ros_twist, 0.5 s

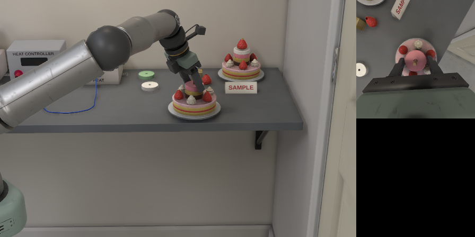R 739 -45 87, 40 -9 -91, -20 -98 0, 61. Camera -398 -1152 733, 63 65 -43, 72 -70 -1

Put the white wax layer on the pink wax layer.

twist: {linear: {x: -0.051, y: 0.041, z: 0.076}, angular: {x: 0.00, y: -0.01, z: 0.05}}
gripper: {position: 0.061}
